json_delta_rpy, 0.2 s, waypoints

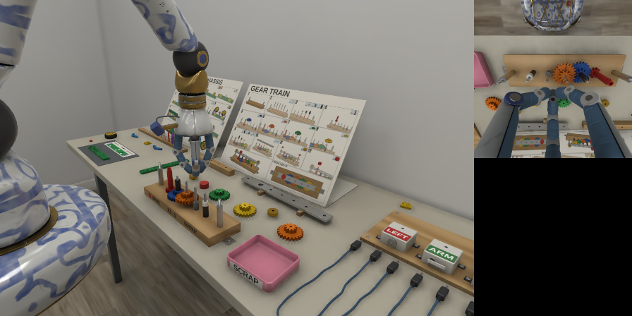R 435 -1 125, -1 0 -100, 51 86 0, 9, tips 0 -13 145, 11 6 145, -11 6 145. Base. Camera 65 -557 415, 62 69 -37, 74 -67 1

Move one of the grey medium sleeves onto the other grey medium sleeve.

{"arm": {"position": {"x": 3.8, "y": -11.5, "z": -9.9}, "rotation": {"roll": -0.1, "pitch": -0.1, "yaw": 0.0}, "grip": 0.00, "thumb": {"thumb_x": 0.0, "thumb_y": 5.1, "thumb_z": -2.3}, "index": {"index_x": -8.1, "index_y": -4.1, "index_z": -4.4}, "middle": {"middle_x": 7.8, "middle_y": -4.1, "middle_z": -4.2}}}
